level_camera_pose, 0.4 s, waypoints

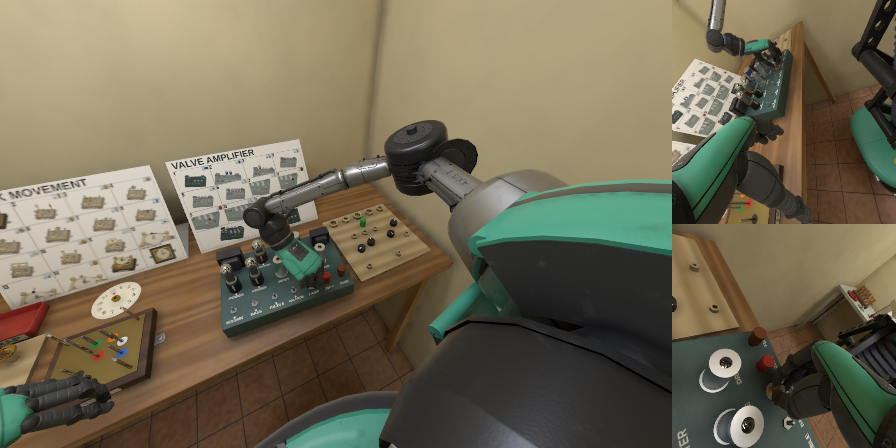R -61 505 333, 0 100 1, 86 0 -51, 3, tips 16 36 124, 24 54 125, 6 55 125, -10 40 59, -21 39 54. L -379 427 17, 0 100 0, -62 0 -79, 96, tips 15 12 123, 21 -106 124, 4 -106 125, -13 -107 122, -28 -104 102. Base. Head -37 42. Camera 590, 1 68 73, 100 -1 0
R485626333500600501586500449003t500500500i500500500m500500500r500500500l500500500 L405607254500600500438500421096t500500500i500500500m500500500r500500500l500500500 B500500500 E500500

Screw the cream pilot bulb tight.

R485626333500600501514501401000t501517494i498493498m499491496r499502498l500502498
